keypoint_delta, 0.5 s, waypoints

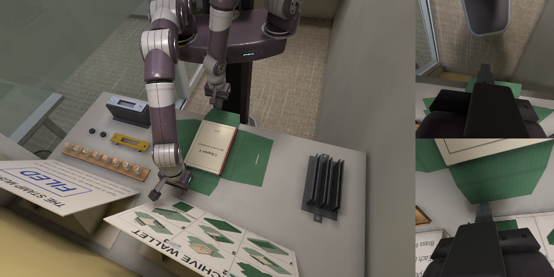R -169 709 261, -4 100 -7, 93 1 -37, 0. L -27 716 638, 1 100 4, 93 0 -36, 0. Base. Camera 722, -9 83 55, 99 11 0

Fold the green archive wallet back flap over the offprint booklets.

R504480513504502506504501506 L495476487 B500500500
